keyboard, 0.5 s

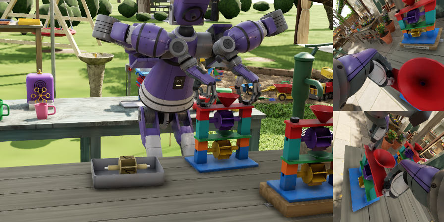R 155 415 1722, 0 100 0, 91 0 -41, 23, tips 16 25 124, 24 63 126, 6 62 126, -10 40 66. L 321 415 1784, 0 100 0, -94 0 34, 23, tips 15 -27 124, 24 -64 125, 6 -67 125, -10 -40 66. Base. Camera 665, 1 25 97, 100 -4 0

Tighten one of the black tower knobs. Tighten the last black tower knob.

R> e16 x18 thumb 1 13 -3 index -1 -6 -2 middle 0 -3 -2 ring 0 0 -5 L> e17 x17 thumb 0 -6 -1 index -1 3 0 middle 0 3 0 ring 0 0 -1
